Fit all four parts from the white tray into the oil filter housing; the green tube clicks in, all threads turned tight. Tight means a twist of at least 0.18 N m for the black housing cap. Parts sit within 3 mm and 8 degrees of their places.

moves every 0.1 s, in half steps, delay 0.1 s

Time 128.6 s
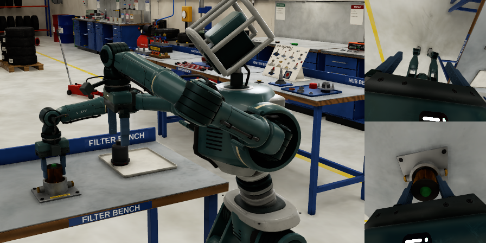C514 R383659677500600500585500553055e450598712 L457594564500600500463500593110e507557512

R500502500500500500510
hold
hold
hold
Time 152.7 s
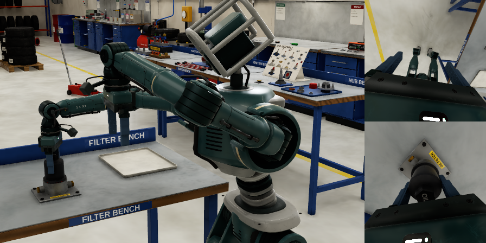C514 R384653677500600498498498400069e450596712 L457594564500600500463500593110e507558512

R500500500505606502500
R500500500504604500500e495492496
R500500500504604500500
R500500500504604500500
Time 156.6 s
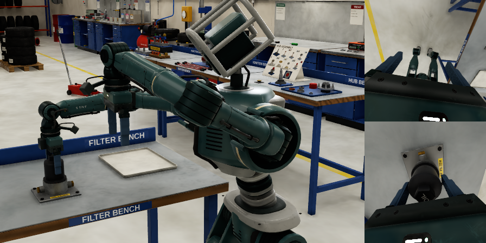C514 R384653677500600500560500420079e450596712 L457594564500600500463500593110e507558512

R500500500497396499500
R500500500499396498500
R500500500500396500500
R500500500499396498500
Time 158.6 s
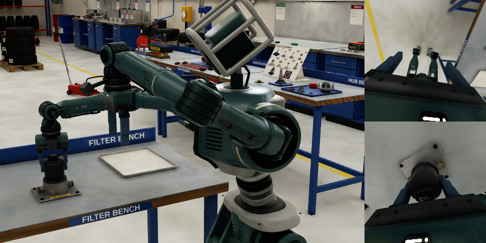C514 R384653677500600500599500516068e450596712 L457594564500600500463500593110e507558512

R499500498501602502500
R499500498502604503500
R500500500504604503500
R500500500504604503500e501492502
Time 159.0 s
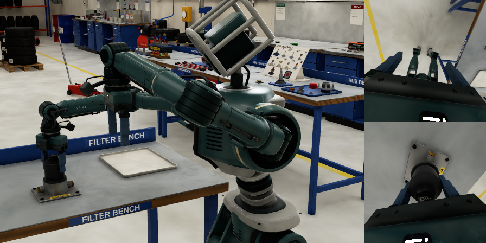C514 R384653677500600499583499444068e450597712 L457594564500600500463500593110e507558512

R500500500504604503500
R500500500504604503500
R500500500504604503500
R500500500504604503500
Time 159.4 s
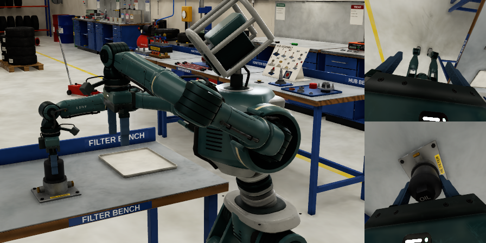C514 R384654677501600499521498402068e450596712 L457594564500600500463500593110e507558512

R500500500505604502500
R500500500505606502500
R500500500505604502500
R500500500504604500500
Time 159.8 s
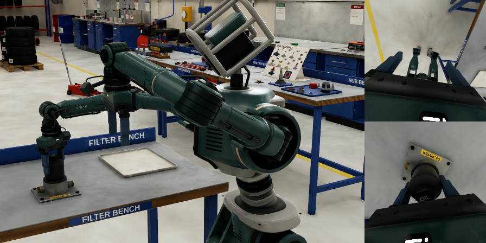C514 R384654677500600498456498410068e450597713 L457594564500600500463500593110e507558512

R500500500504596500500
R500500500504582500500
R499500498503568498500
R499500498503556498500e493490492
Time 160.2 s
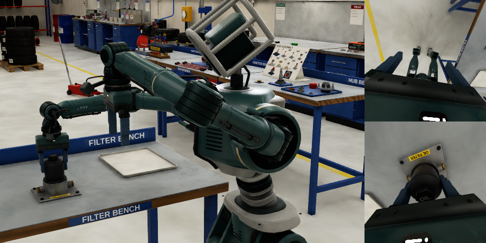C514 R384654677499600498405498468068e451597713 L457594564500600500463500593110e507558512

R499500498503544498500
R499500498503536498500
R499500498501532497500
R499500498501530497500
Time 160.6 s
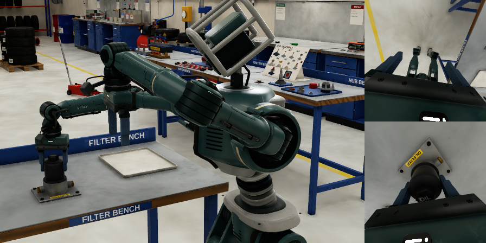C514 R384654677499600500400499502068e450596713 L457594564500600500463500593110e507558512

R499500498501526497500
R499500498501518497500
R499500498501514497500
R499500498501512497500
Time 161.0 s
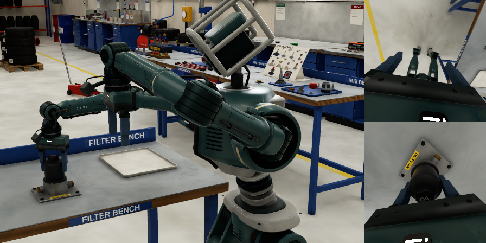C514 R384654677499600500402499519068e450596713 L457594564500600500463500593110e507558512

R499500498501512497500
R499500498501512497500
R499500498499512498500
R500500500500498500500
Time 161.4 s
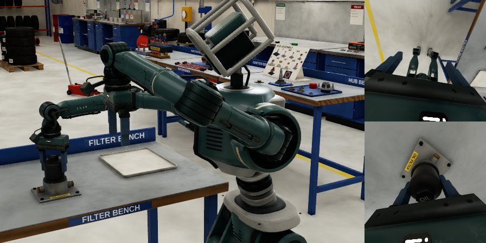C514 R384654677499600500403499525068e450596712 L457594564500600500463500593110e507558512

hold
hold
hold
hold
R500500500500498500511
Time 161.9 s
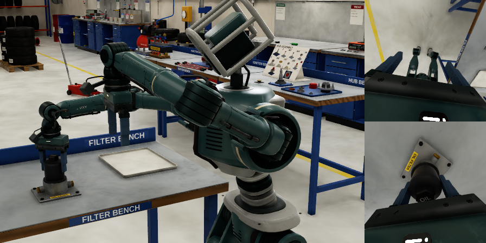C514 R384654677500600500403500526068e450596712 L457594564500600500463500593110e507558512

hold
hold
hold
R500494500500498500517
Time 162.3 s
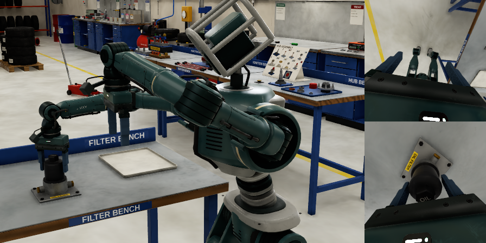C514 R384654677500600500403500525079e450596712 L457594564500600500463500593110e507558512

R500476500500494500500
R500450500500490500500
R500426500500488500500
R506412499500484500500
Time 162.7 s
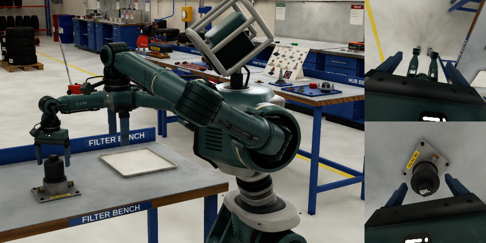C514 R384647677499600500402499520096e450595713 L457594564500600500463500593110e507558512

R521408497500482500500
R542418497499482498500
R564442496499482498500
R571466497500486500500
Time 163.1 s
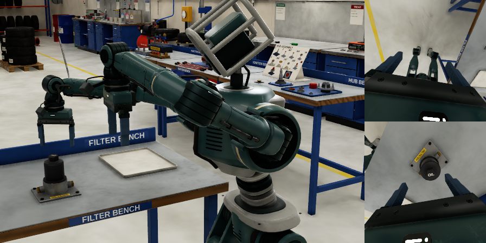C514 R390629676499600500400500507096e452589715 L457594564500600501463500593110e507558512

R560482496500490500500
R539492496499492498500
hold
R504500500
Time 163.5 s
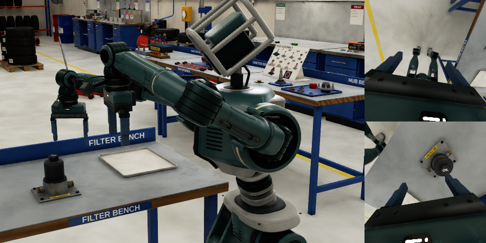C514 R401625676499600500400499500096e458589722 L457594564500600501463500593110e507558512

hold
hold
hold
R500502500
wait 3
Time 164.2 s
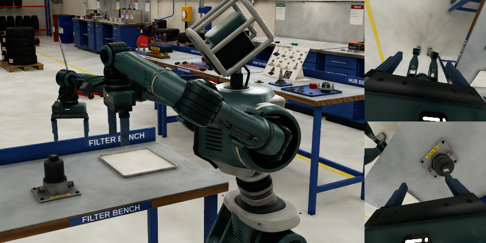C514 R401625676500600500400500500096e458589722 L457594564500600500463500593110e507558512

hold
hold
hold
hold
